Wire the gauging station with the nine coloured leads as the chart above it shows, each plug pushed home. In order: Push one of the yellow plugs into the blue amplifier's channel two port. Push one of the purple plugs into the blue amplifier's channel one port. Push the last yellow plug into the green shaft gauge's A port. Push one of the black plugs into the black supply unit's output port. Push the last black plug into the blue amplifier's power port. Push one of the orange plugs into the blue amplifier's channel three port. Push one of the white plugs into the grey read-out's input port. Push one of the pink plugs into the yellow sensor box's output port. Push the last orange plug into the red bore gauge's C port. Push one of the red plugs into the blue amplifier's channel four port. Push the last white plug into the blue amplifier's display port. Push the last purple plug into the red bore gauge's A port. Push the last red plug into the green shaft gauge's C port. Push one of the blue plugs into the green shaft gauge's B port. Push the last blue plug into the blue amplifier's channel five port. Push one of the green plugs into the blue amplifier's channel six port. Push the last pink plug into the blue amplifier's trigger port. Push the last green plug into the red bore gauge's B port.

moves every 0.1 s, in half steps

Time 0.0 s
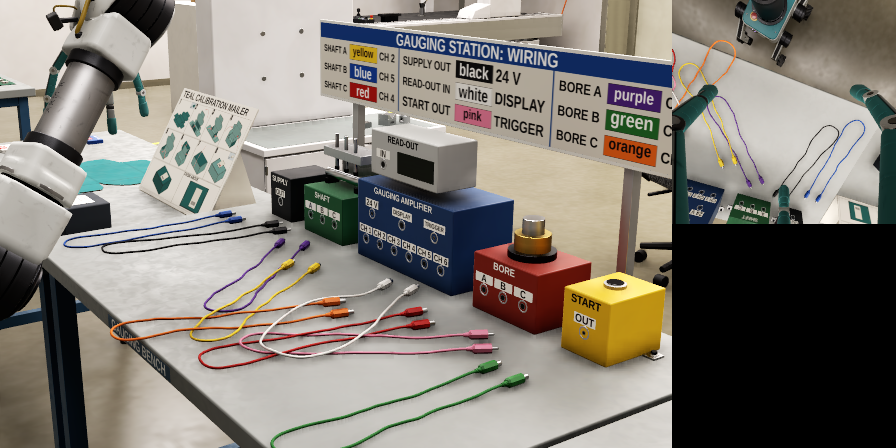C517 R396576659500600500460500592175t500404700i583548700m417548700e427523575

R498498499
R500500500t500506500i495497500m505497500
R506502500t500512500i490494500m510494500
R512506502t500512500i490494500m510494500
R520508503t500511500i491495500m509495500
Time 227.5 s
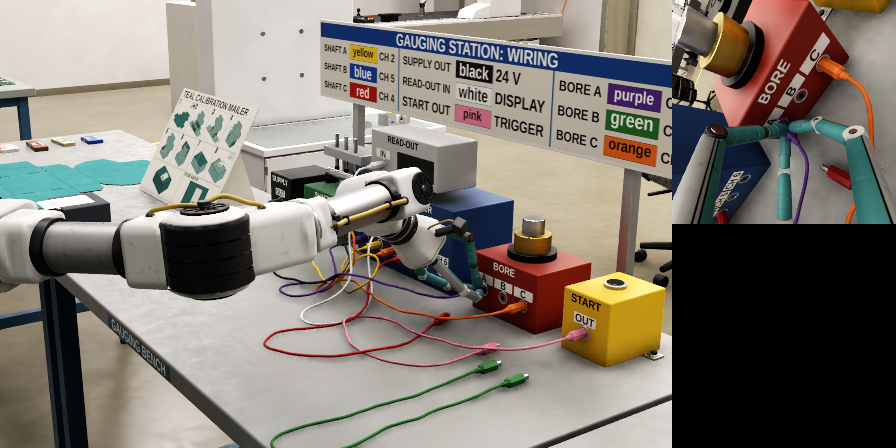C517 R554640623563562546450578463005t500499694i509508698m488507698e459588516

R496498501t500515492
Rt500513494i467479482m534483483
R493500502t500511496i470483484m529490486
hold
Rt500485507i504503502m500507504
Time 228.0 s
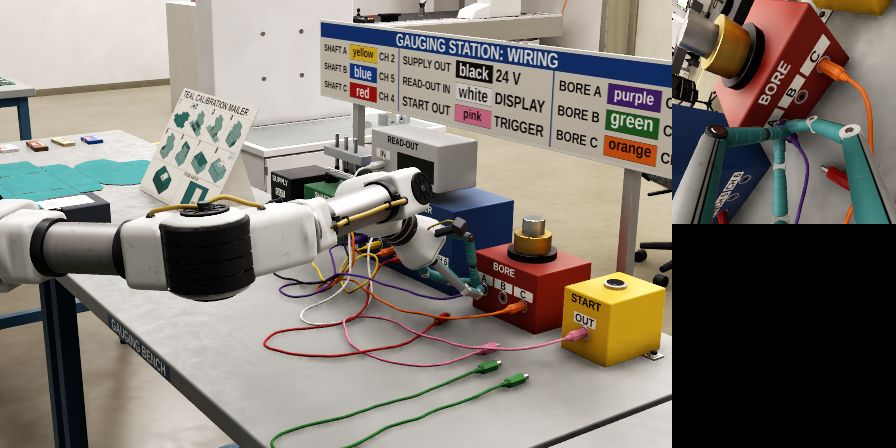C517 R554640623564562546450579463000t500502693i507503697m492497696e459588515

Rm501507504
Ri504503502m503506503
Rt500488502i506505501m494510500
R496500499t500488501i511508501m487512500
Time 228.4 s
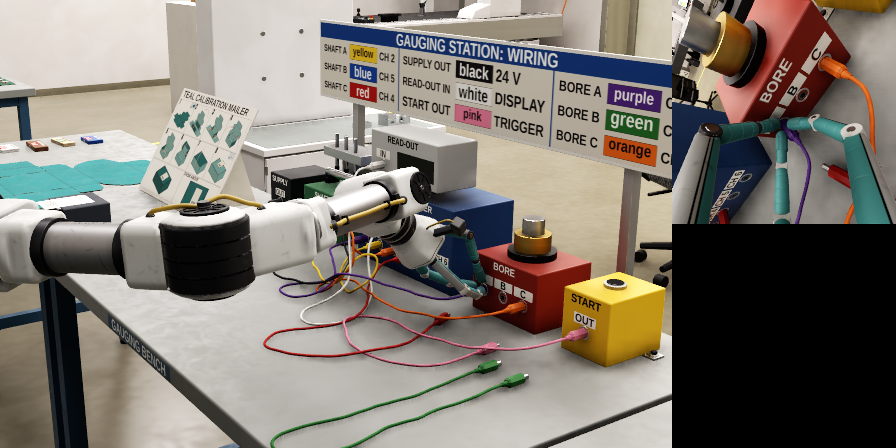C517 R554640624564562547451579463009t500488699i511505699m491502700e459588515

Rt500484500i517511500m480516499
Rt500483501i510506500m486511500
Rt500483501i504502500m496502500
Rt500484502i499499500m502498500
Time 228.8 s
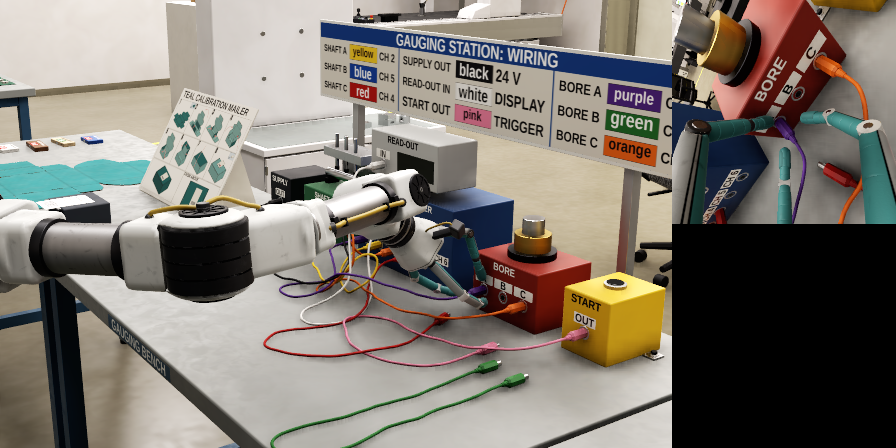C517 R553641623563562546450578463043t500479697i526515699m472517699e459588515

R501492504t500484502m503497500
R499490504t500484503
R496488501t500483503e499496497
R487486496t500483504e495494490
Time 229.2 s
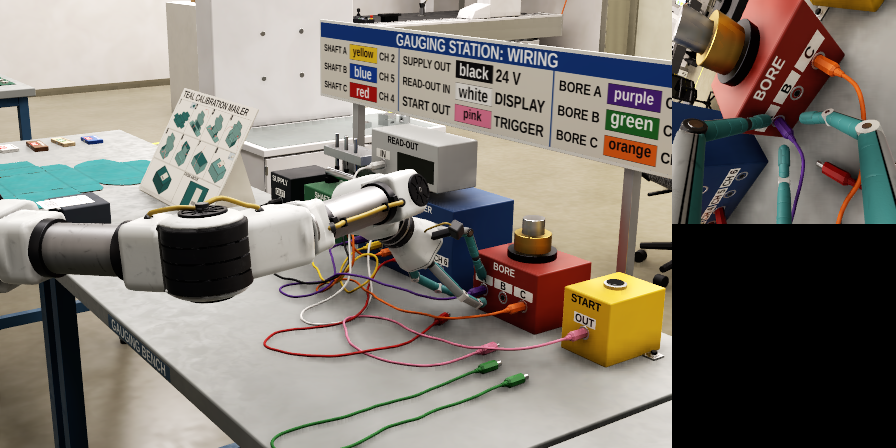C517 R553641622563562546450578463042t500475697i525514699m475514699e458588514

R473482485497496501500t500483504e488490479
R458476473494492506500e482494466
R442472458487486513500t500491502e476494458
R430476445483478520500t500504500e473500453
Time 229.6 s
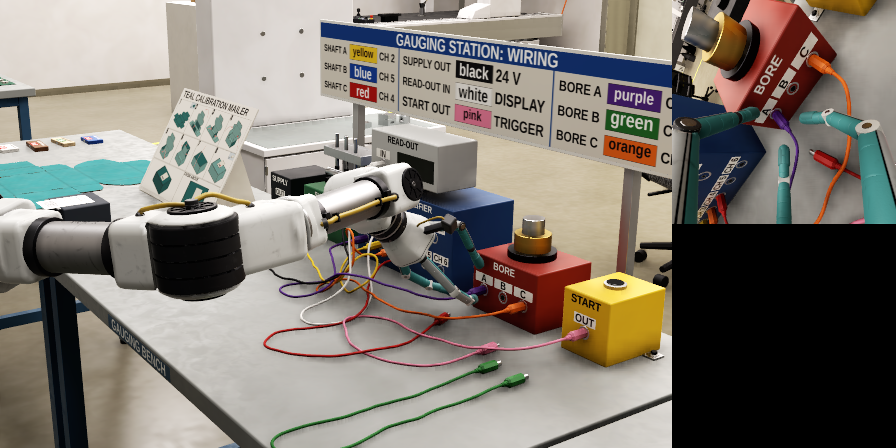C517 R547638619560565546449576459053t500458702i525514699m475514699e456586509

R430482439480474523500t500512498e473500455
R434490440479470525500t500512498
R447500451479472525500
R463506465480476521500
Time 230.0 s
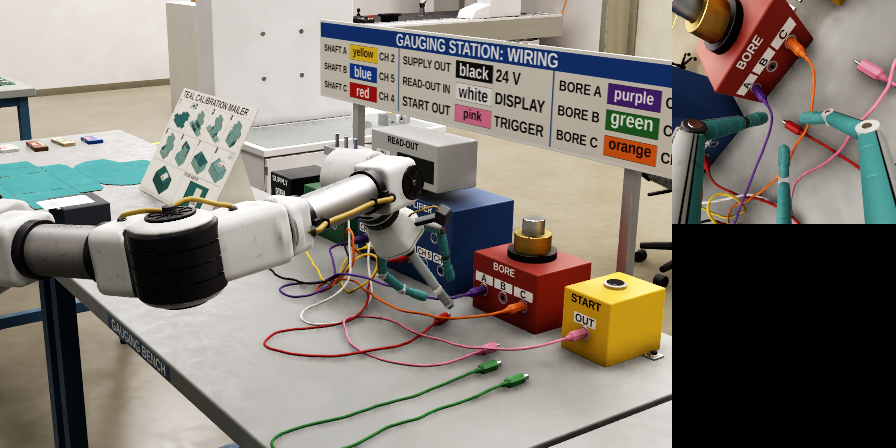C517 R536637609545577546448564444045t500471700i525514699m475514699e452586503

R479506480486482516500
hold
hold
hold
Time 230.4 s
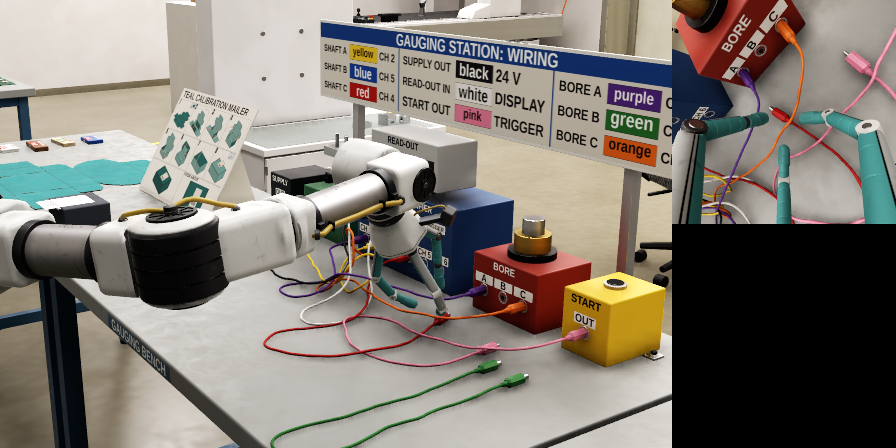C517 R533639606535582545448557436044t500471700i525514699m475514699e452586504

hold
hold
R503498509498498499500t500505500i496498500m504497500
R511500518498494499500m508495500
R516504527498492499500t500505500i496498500m504498500
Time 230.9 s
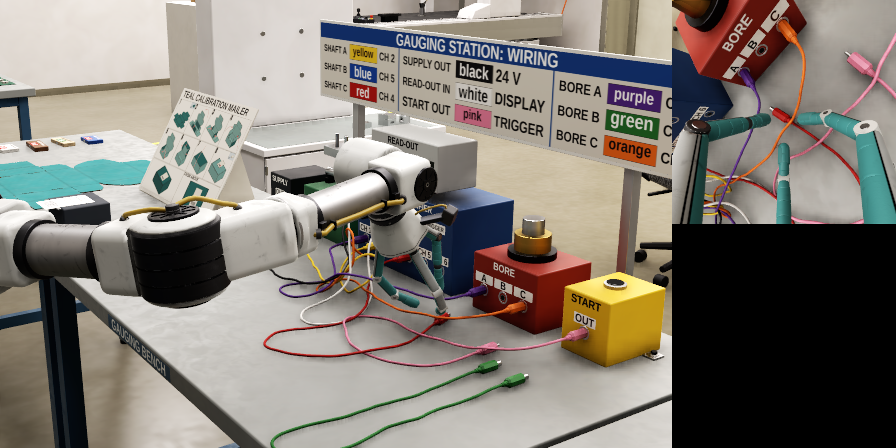C517 R534639607535583544449556435036t500476700i522513699m479512699e453586505

R520508530500492500500t500505500i496498500m504498500
R518514529500492500500i496498500
R516522527500492500500t500502500i499499500m501499500
R513530523t500508497i490494497m510494497
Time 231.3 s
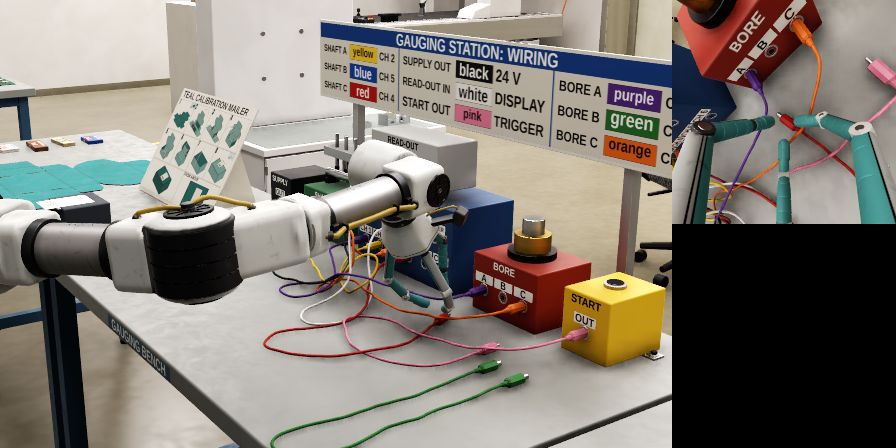C517 R537642611532583546452556433028t500480700i518511699m483510699e456587510

R509536516501494498500t500501500i499499500m501500500
R505532510t500505498i494496498m506497498
R499528504t500496502i504502502m496503502
R493518496t500497501
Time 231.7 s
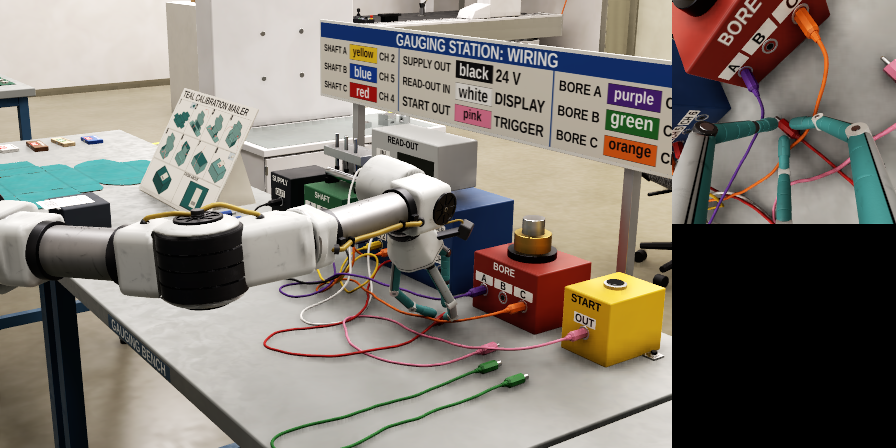C517 R539647613531583547454556432017t500485698i513507698m488507698e457589512

R487510487m496502502
R483504482
R483500482i501502500m498501500
R491500491m498502500
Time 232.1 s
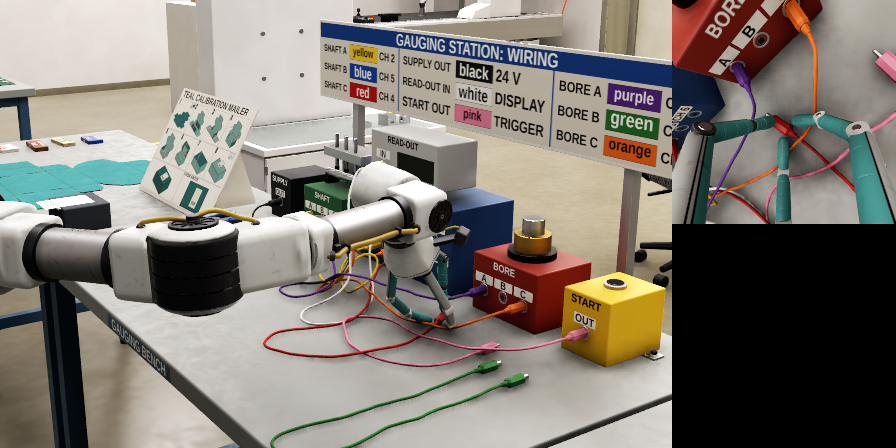C517 R537649611532582547454557432024t500481700i517508700m485508699e456590509

R497502501m498502501
R504504512i499503500m498502501
R507506517m497502501
Rm497503501
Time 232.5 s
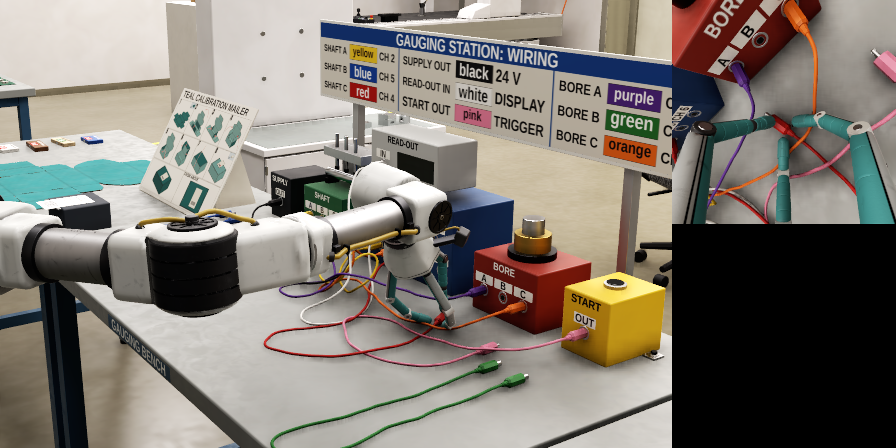C517 R537649612532582547454557432024t500481700i516508699m484508699e456590510

Ri500503501
R501506504
R499506504i501504502m497504502
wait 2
R500512506t500505500i497499501m503500501
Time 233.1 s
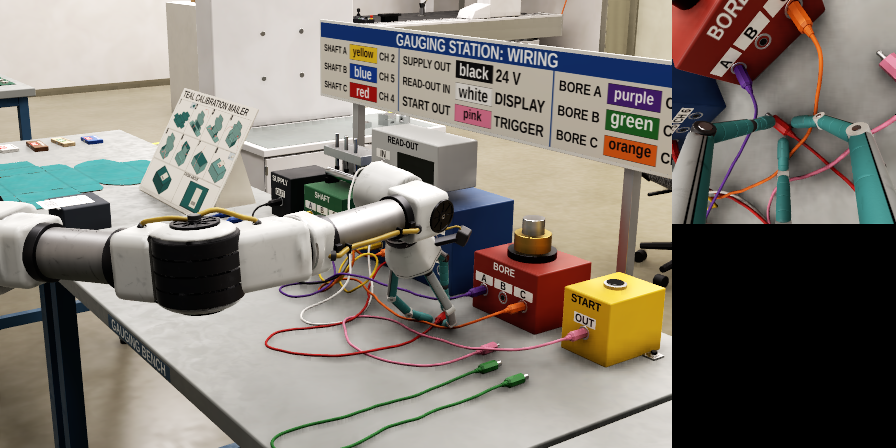C517 R538649612532582547454557432024t500481700i515508699m484508699e457590510

R503518509498498499500i496499501m504499501
R503520509498496499500t500505500i496498500
R502518507497494501500t500500499i500502501m504500501
Rt500506498i494499498m505499498
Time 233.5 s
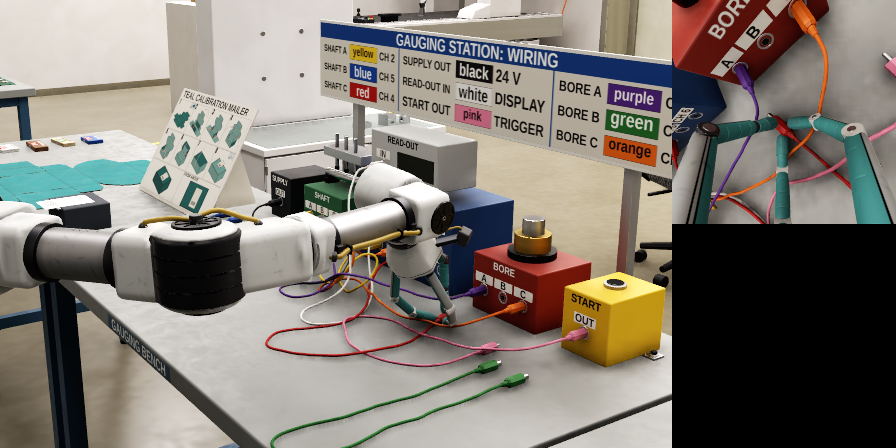C517 R538649613532582547455557431015t500484700i512505699m488504699e457591511

Rt500509497i491497497m508498497
Rt500509498
hold
hold
R497516501497500501500
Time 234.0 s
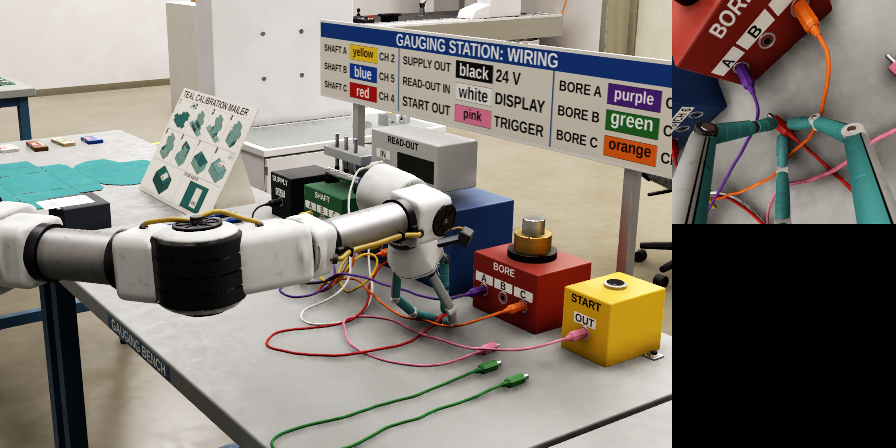C517 R538649614531582548456557431014t500485699i511504698m488504698e457591512

R496506499
R493496496
R488482485e492490487
R479470474e488486479
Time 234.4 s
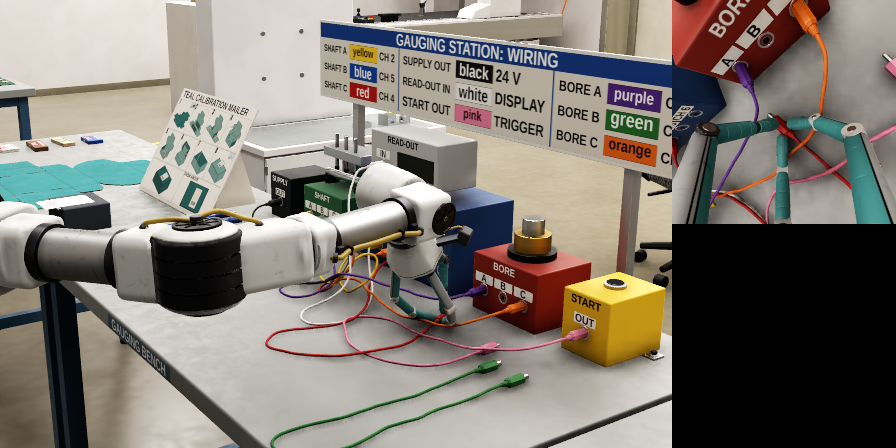C517 R538649612531583547456556430012t500487698i511505699m488505698e457591511

R474458464e481484468
R472450463t500505498i490496497m510496497
R476458471t500506498i488495496m511495496
R482466479t500507498i487494496m512495496
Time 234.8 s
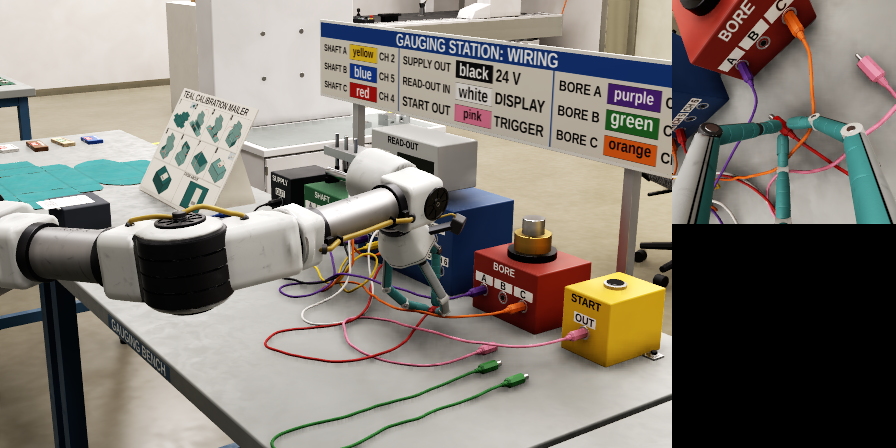C517 R534643607531583547456556430010t500490697i511504699m489505698e454588505

R489478490t500507498i485494495m513494495
Rt500508498i484493494m515493495
Rt500509497i482492493m517492494
hold
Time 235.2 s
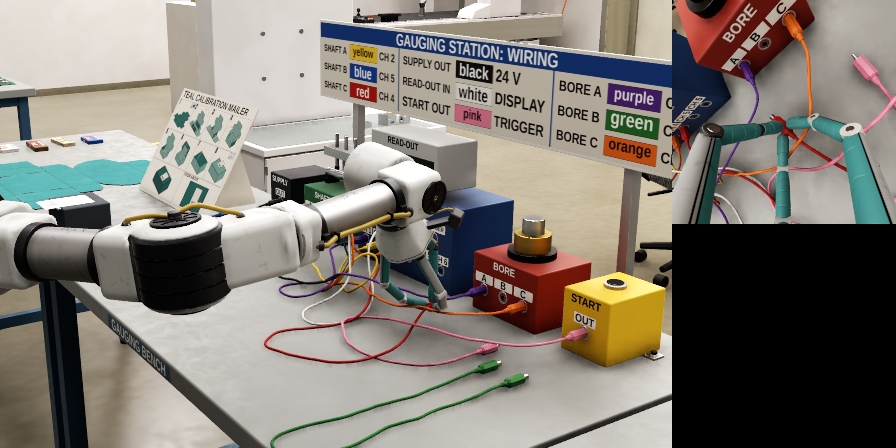C517 R533641606530583547456556430008t500493697i511504699m489504699e453587504

Rt500509497
Rm517492493
hold
hold
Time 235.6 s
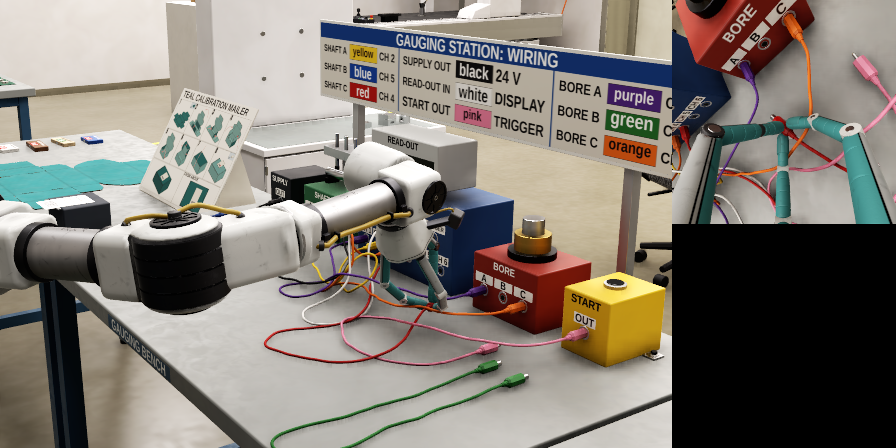C517 R533640606530583547456556430007t500493697i511504699m489505699e453587504

hold
hold
hold
hold
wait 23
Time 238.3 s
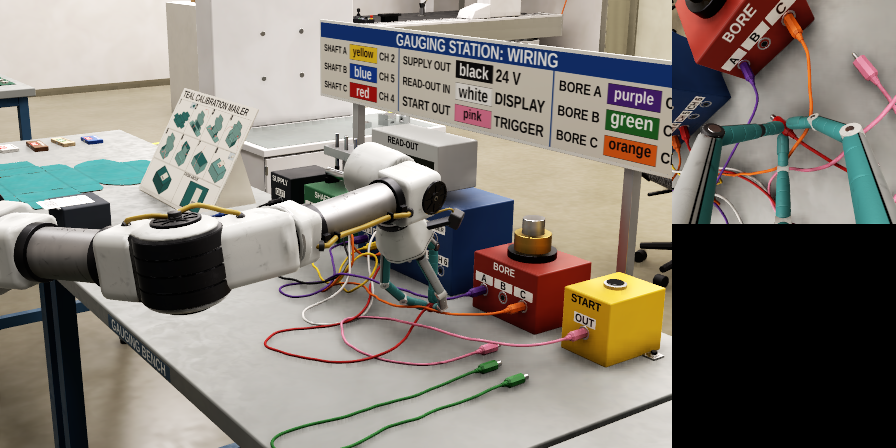C517 R533641606530583547456556430007t500493697i511504699m489505699e453587504

hold
R489476503501502498500
R479456506503506499500
R463428515503508497500
R447412527503512497500
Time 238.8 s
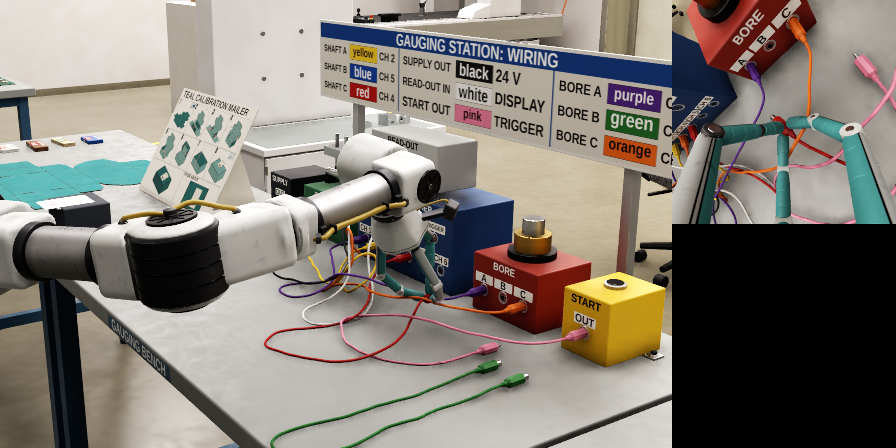C517 R531636606532582547455557432007t500494697i511504699m490505699e452586503

R425414547504512495500
R405424565504512495500e494458504
R389442579504512495500
R384458588504512495500t500506498i485494494m512492495
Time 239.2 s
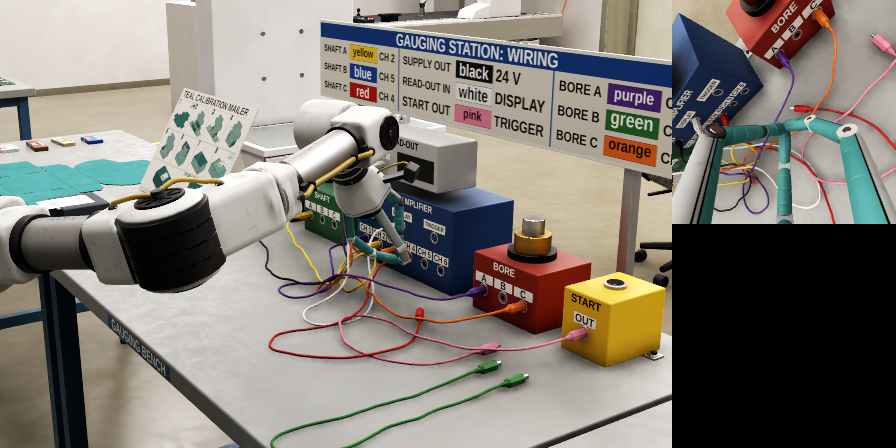C517 R519623615538580547452560436000t500496696i507501698m496504697e451579503

R387474593503514497500t500492504i502504502m495502503
R418486570503510497500t500497504i498502502m499499503
R453492541t500499503m501499502
Rt500504500i496498500m504498500
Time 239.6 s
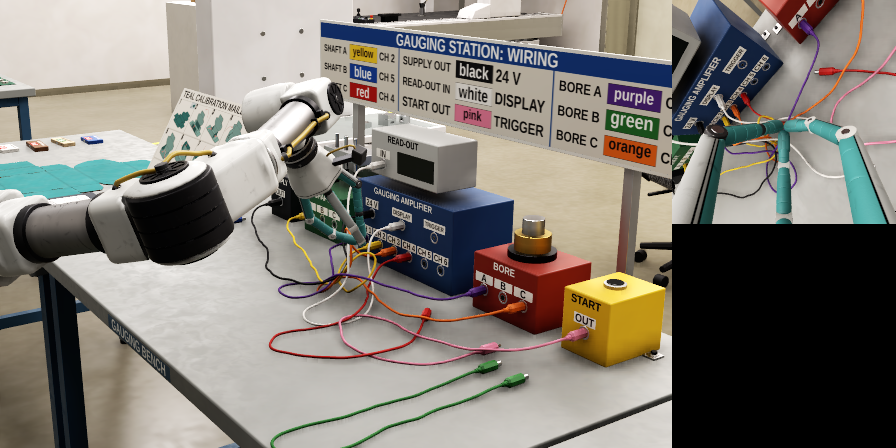C517 R505620626542578546449562440002t500492700i506503699m493504700e453574508

Rt500504498i496498498m504498498
Rt500509496i489494495m511494495
Rt500507497i491495496m509495496
R500498487t500502499i496497498m505497498
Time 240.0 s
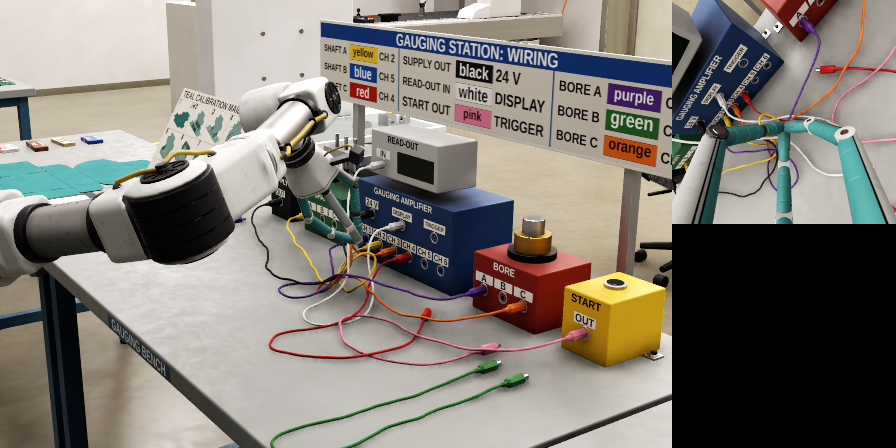C517 R504620627542578546449562441000t500495699i505503699m495503699e453574508

R506498468501502498500t500490500i507504499m493504499
R513504441503504497500t500480500i517510500m483510500
R520510420506504496500t500480501i518511501m481511501
R525526407506504496500
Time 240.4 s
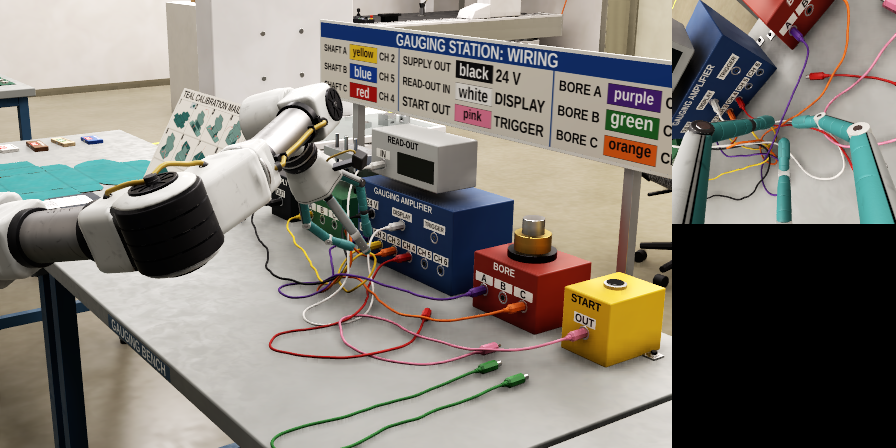C517 R506621620544577546449564442033t500476699i519511699m481511699e449577502

R526540401505504497500m495503500
R527552399505504497500i502501500
R527558399505504497500
R527558399506504496500
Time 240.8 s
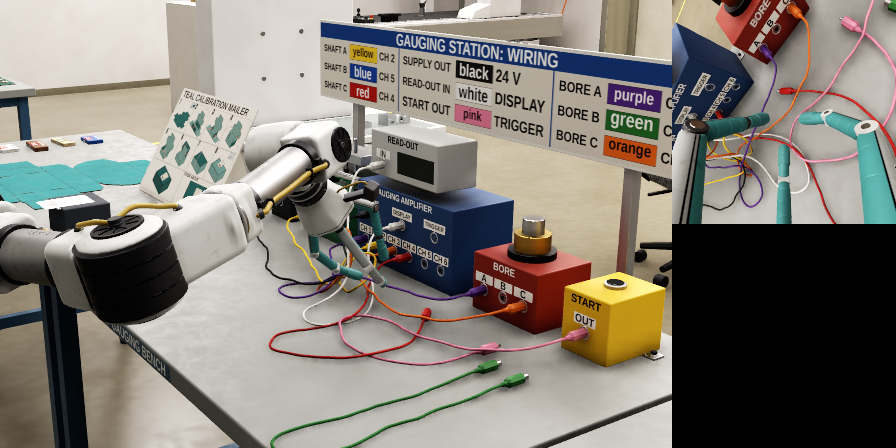C517 R512628604546575548449566446043t500473700i524514700m476514699e441586489

R528560402504504495500
R532556416504504495500
R537554439504506495500
R532544466505504497500
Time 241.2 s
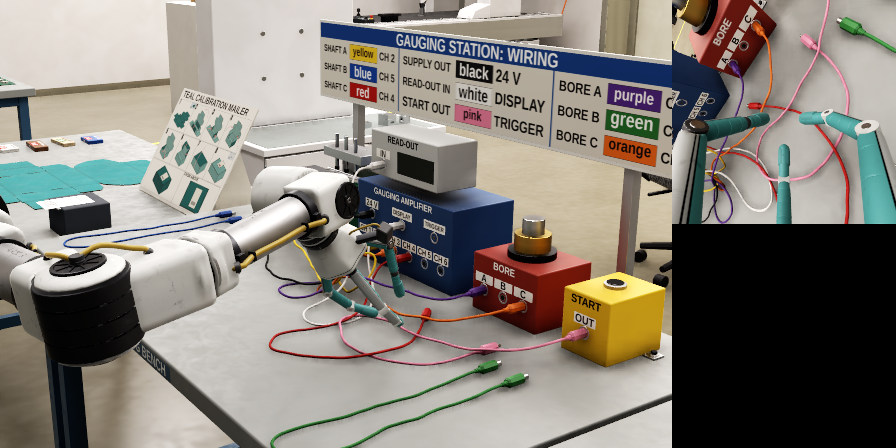C517 R517637589549572549449569448043t500473700i524514700m476514699e432592480

R525532489505504497500
R512516502e499498497
hold
hold
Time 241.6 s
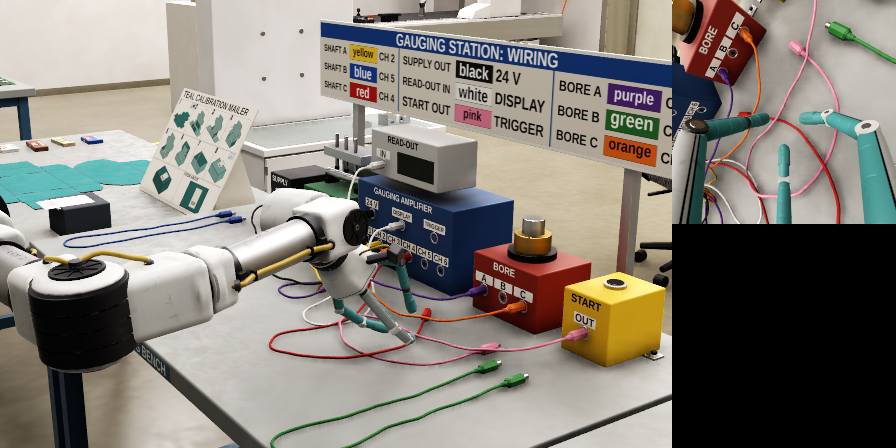C517 R521642588551571550449571451043t500473700i524514700m476514699e432593480

hold
hold
hold
R497500503t500504500i497498500m503498500
R497504503t500505500i496497500m504497500
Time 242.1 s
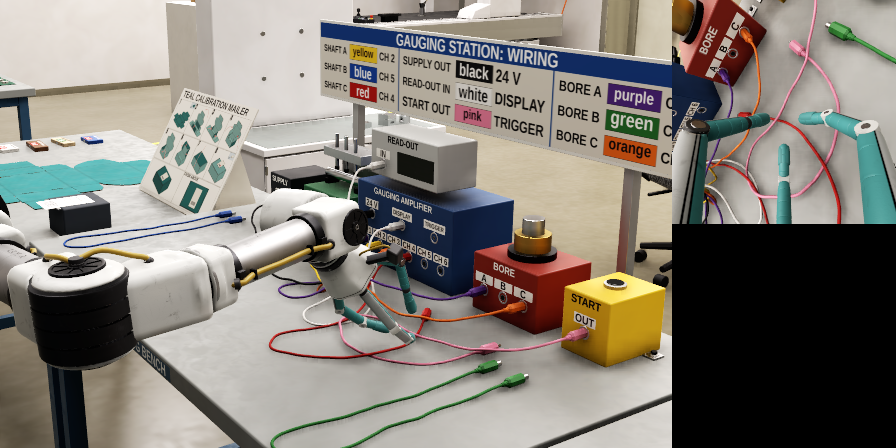C517 R521642588551571549449571451042t500473700i524514700m476514699e432593480

R497508503t500506500i496497500m504497500
R497510503t500505500i496498500m504498500
R497516503t500505500i496498500m504498500
R497524503t500505500i496498500m504498500
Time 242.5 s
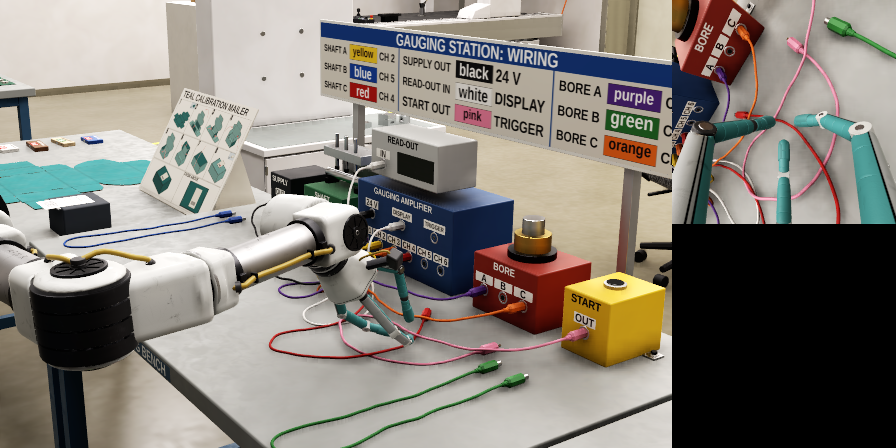C517 R521644588551571549449571451026t500482700i518510699m482510699e432593480

R497534503t500505500i496498500m504498500
R497540503t500505500i496498500m504498500
R497536503t500505500i496498500m504498500
R497528501t500505500i496497500m504498500
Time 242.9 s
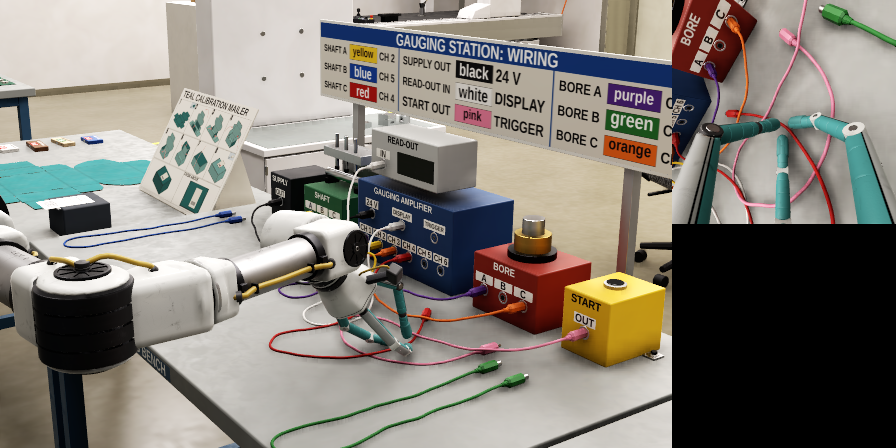C517 R521650589551570550450571451012t500488700i513504699m488504698e432594480

R497524501t500505500i496500501m504500501
Rt500505500i496502501m504502501
R500516500497502501500t500505500i496503502m503503502
Rt500506500i496504502m503504502
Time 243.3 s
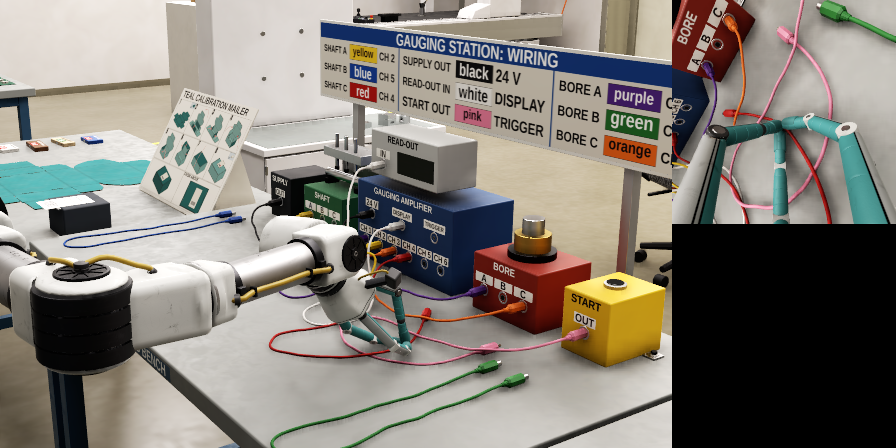C517 R521651589552570550450572452003t500492701i508498698m492498698e432594480

Rt500507499i496504502m504504502
R497510501t500508498i495503501m505504501
R491498495t500509498i494503501m505503501
R481486487m506503501
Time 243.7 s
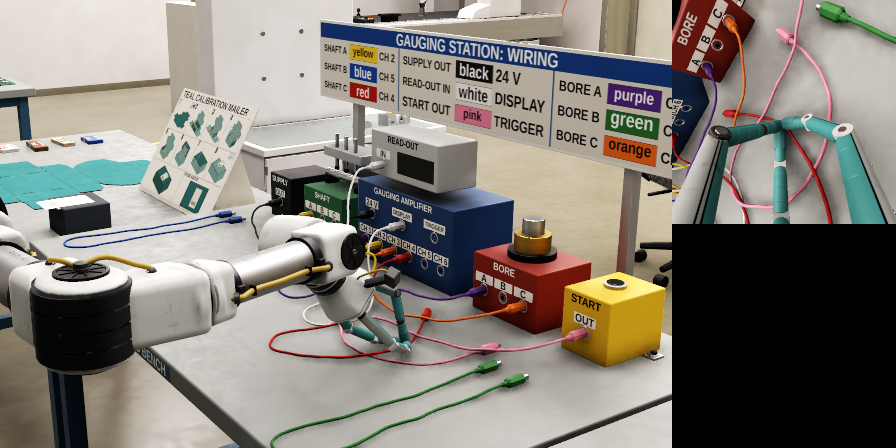C517 R521651589552570549450571452002t500493701i507498699m493498699e432594480

R465480473i493502500
R449480462i492500500m507501500
R436484451i495499498m505499498
R427490446t500512495i487493494m513493494
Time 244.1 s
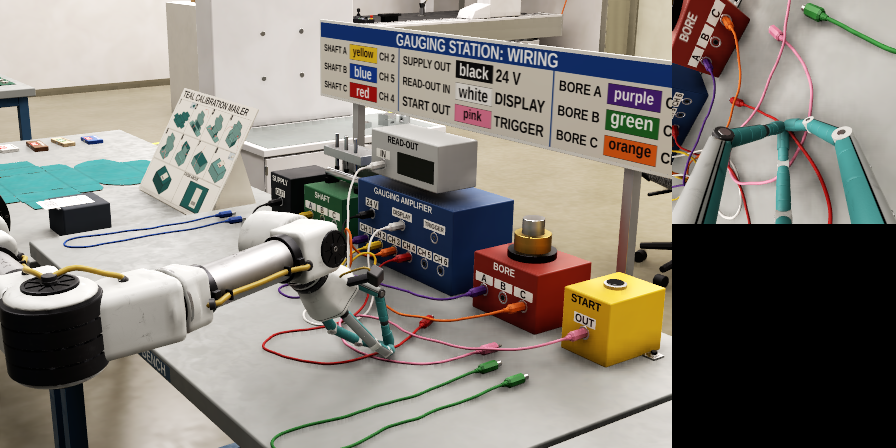C517 R515648583551571549449571451000t500496701i506502702m494503701e425596475

R420496442t500519492i479489489m521489490
R420498442t500522490i474486487m525487487
R426498444m525486488
R434498451
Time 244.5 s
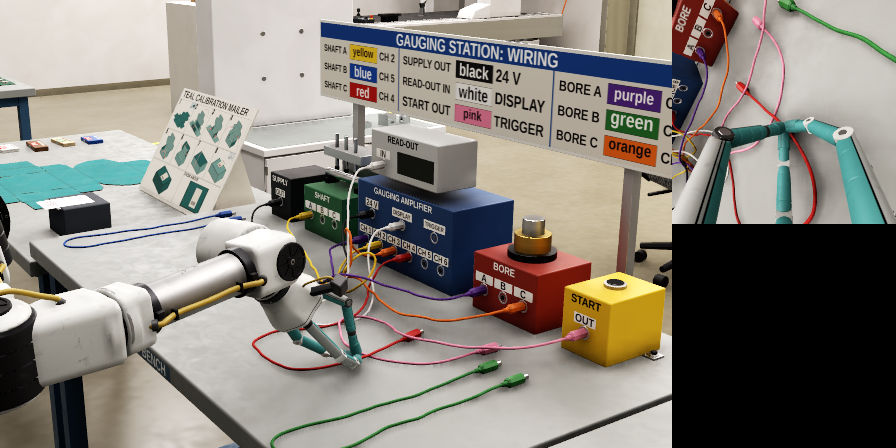C517 R501648572552571549449571451000t500497700i505503700m495503700e411599467

R447496461m524486488e431520473
R461498472e449518481
R475498485
hold
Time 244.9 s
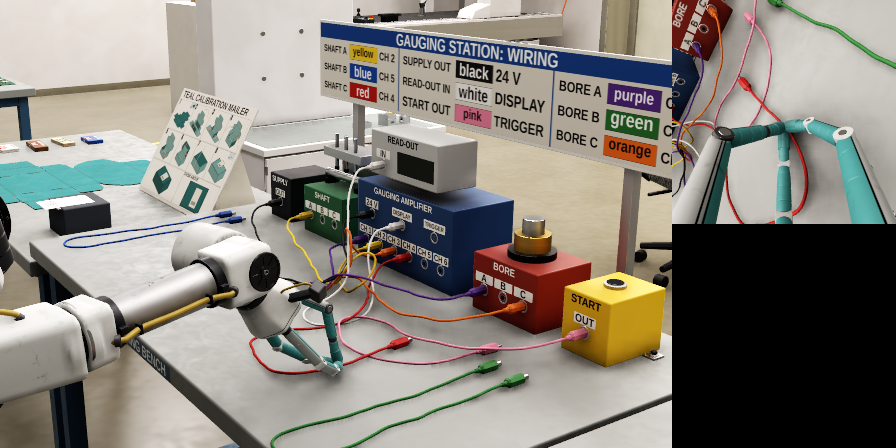C517 R495648568551571549449571451000t500498700i505503700m495503700e402602464

hold
R497498501
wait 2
Ri476486488
Rt500513493i483490491m517490491
